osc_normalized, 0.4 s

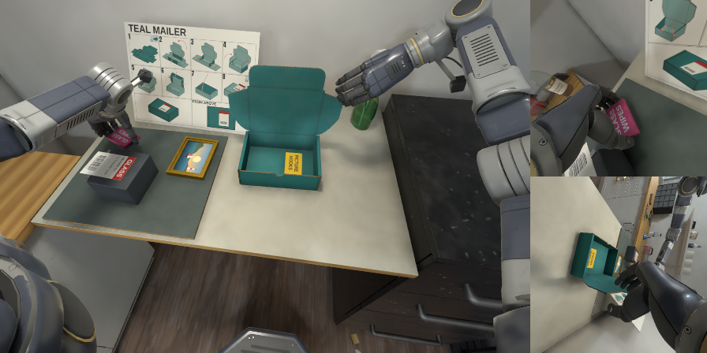R 671 -124 1118, 51 49 -70, -78 61 -14, 40, tips 15 20 124, 21 75 125, 4 75 125, -13 75 122, -27 76 109. L 596 498 971, 0 0 -100, -41 -91 0, 73, tips 16 -2 125, 21 -90 125, 4 -90 125, -13 -90 122, -27 -89 109. Base. Head 8 52. Camera 110 12 1475, 61 8 -79, 14 -99 0

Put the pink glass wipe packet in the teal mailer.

[0.000, 0.000, 0.000, 0.000, 0.000, 0.000, 0.16, 0.000, 0.000, 0.000, 0.000, 0.000, 0.000, 0.000, 0.000, 0.000, 0.000, 0.000, 0.000, 0.000, 0.000, 0.000, -0.035, -0.463, 0.194, 0.003, -0.006, -0.272, -0.21, 0.000, 0.000, 0.000, 0.000, 0.000, 0.000, 0.000, 0.000, 0.000, 0.000, 0.000, 0.000, 0.000, 0.000, 0.000, 0.000, 0.000, 0.000, 0.000, 0.000]
